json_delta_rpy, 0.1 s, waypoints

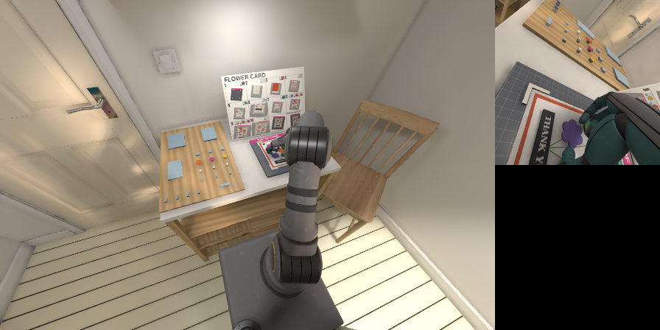R 474 -157 20, -1 -2 -100, 49 87 -2, 24, tips 13 14 91, 13 64 92, 6 37 62. Base. Head -18 50. Camera 13 134 579, 61 -20 -77, -31 -95 0

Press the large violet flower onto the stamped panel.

{"arm": {"position": {"x": -7.7, "y": -16.1, "z": -5.6}, "rotation": {"roll": -3.2, "pitch": 1.9, "yaw": -0.1}, "grip": 0.30, "thumb": {"thumb_x": 0.5, "thumb_y": 0.0, "thumb_z": -0.1}, "index": {"index_x": -0.1, "index_y": -0.4, "index_z": -0.1}, "middle": {"middle_x": 0.0, "middle_y": 0.1, "middle_z": -1.6}}, "base": {"forward": 0.0, "left": -0.1, "turn_left": 0.0}, "head": {"pan": 0.1, "tilt": 0.0}}
